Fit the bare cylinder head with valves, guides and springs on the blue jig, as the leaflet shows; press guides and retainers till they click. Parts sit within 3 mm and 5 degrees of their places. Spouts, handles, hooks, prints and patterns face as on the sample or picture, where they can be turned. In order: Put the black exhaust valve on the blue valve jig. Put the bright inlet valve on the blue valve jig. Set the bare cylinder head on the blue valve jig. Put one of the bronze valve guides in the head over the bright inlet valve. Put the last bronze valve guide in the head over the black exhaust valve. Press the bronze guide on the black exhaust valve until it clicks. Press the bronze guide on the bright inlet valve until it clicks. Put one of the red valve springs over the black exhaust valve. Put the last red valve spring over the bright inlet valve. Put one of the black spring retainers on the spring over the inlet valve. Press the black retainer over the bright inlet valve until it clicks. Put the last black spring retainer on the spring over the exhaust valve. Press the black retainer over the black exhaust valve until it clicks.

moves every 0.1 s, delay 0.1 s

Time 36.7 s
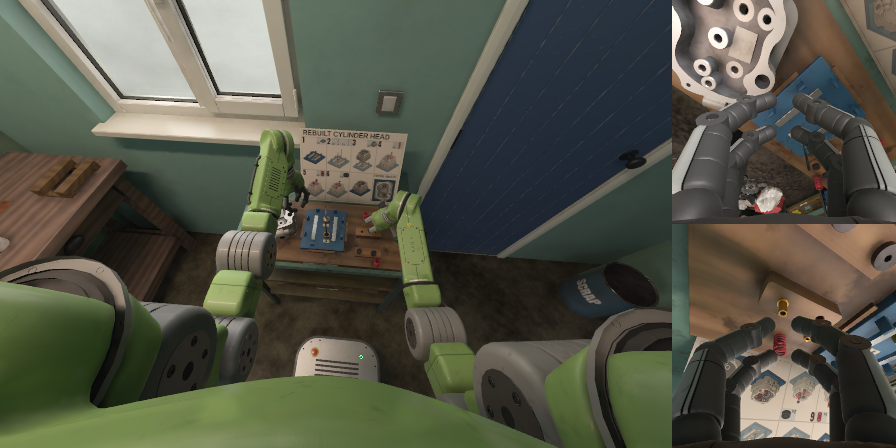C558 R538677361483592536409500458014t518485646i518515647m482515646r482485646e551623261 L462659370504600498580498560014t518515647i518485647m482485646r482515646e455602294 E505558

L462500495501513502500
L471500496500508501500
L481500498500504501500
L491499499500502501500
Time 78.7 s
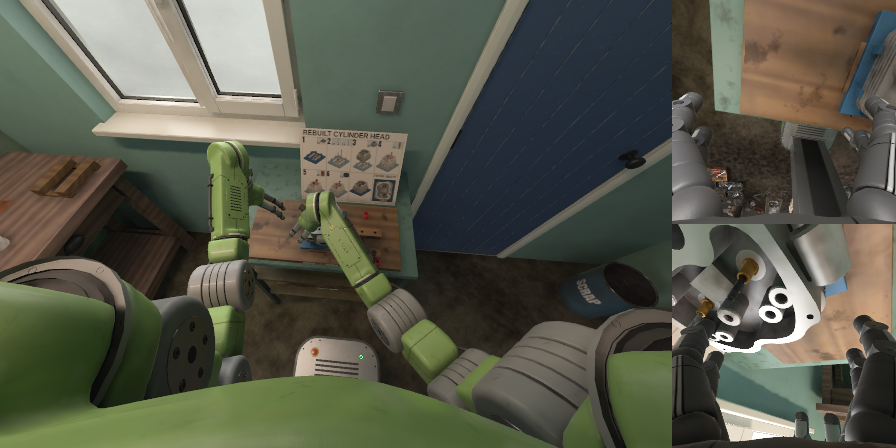C558 R475667357474588539444519419126t518426647i518574646m482574646r482426646e533622268 L435654356499600503600501507126t519583642i518418641m482418642r482582642e448603279 E505558

hold
R502501499
R504503500
R505504500
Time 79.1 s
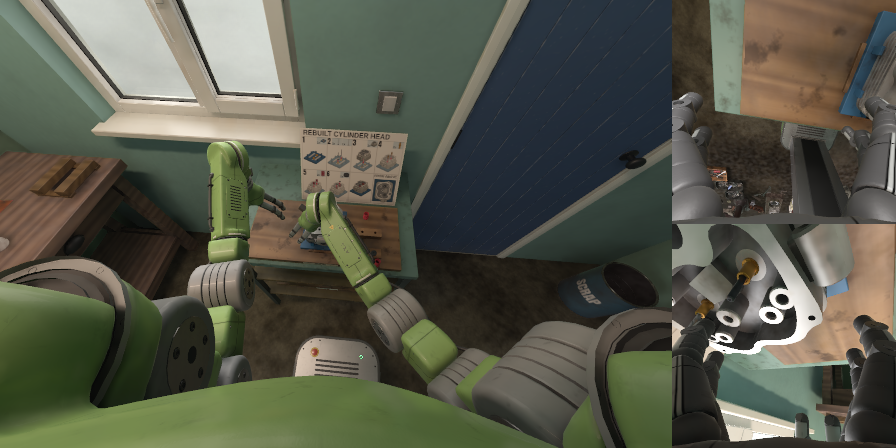C558 R476668357474588539444519419126t518426647i518574646m482574646r482426646e533622267 L435654356499600503600501507126t519583642i518418641m482418642r482582642e448603278 E505558

R503503500
R502503499
R501503499
R501504499
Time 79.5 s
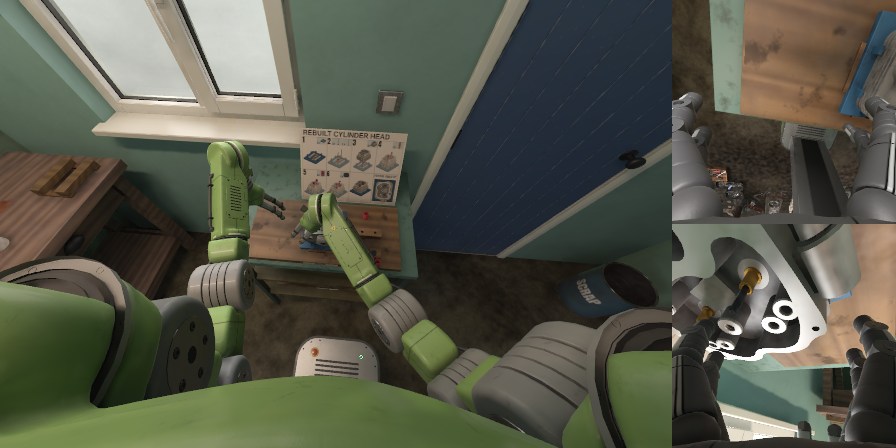C558 R477669357474588539444519420126t518426647i518574646m482574646r482426646e534623267 L435654356499600503600501507126t519583642i518418642m482418642r482582642e448603278 E505558

R501506499
R501508499
R501511499t501502501
R501513499
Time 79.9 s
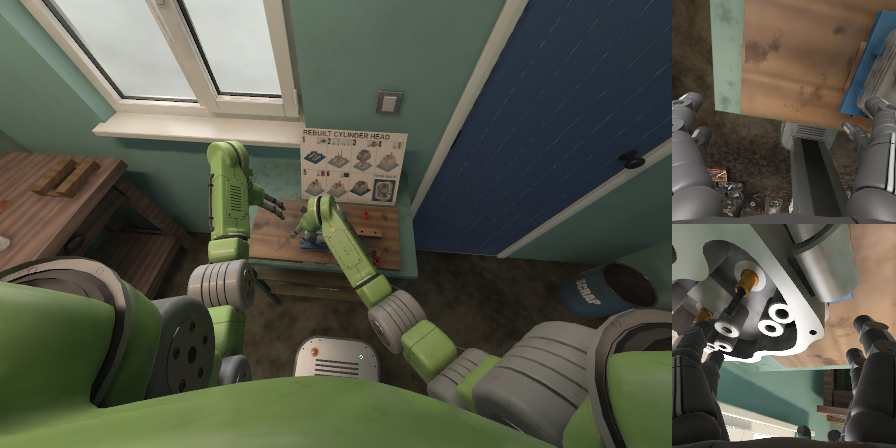C558 R476671358474588541444521420126t517423645i518574646m482574646r482426646e534623268 L435654356499600504600501507126t519583642i518418641m482418642r482582642e448603279 E505558

R501515499t502505502
R502516499t502507503
R503518500
R503519500t503511504
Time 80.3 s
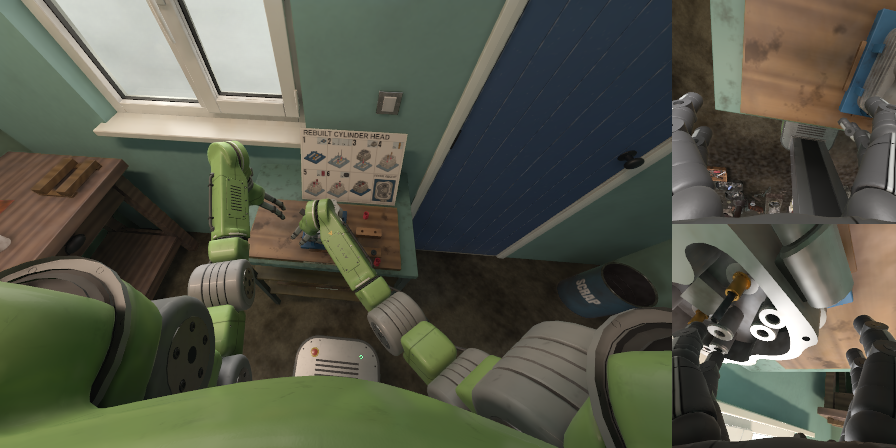C558 R476672359476587543444524421126t517419644i518574646m482574646r482426646e534624268 L435654357499600504600501507126t519583642i518418641m482418642r482582642e448603280 E505558

R503520500t504513505
R503521500t504515506
R504522501t505518507
R504522501t505520507
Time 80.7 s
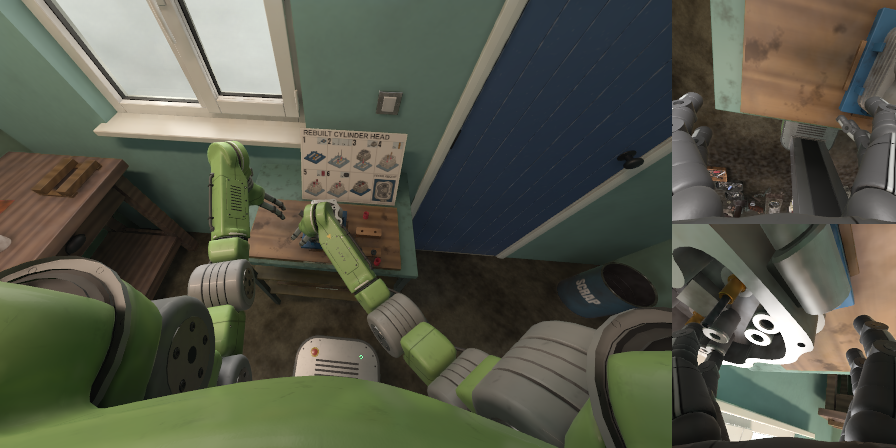C558 R476673359477586546444526422126t516417642i518574646m482574646r482426646e534625268 L435654357499600504600501507126t519583642i518418641m482418642r482582642e448604281 E505558

R504523500t505522508
R504523501t505523508
R504524500t506525509r500501501
Rt506526509
